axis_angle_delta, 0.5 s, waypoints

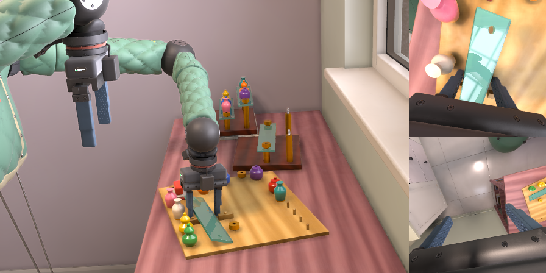R 524 -526 1180, 0 0 -100, 0 100 0, 110. L 648 -27 785, -5 -2 -100, 95 30 -6, 59. Base. Camera 755 -1461 1463, -6 95 -31, 100 4 -7

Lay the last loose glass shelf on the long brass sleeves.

right position: 0.0 0.0 0.0
left position: 0.0 0.0 0.6; gripper: 4.5
base: 0.0 0.0 0.0
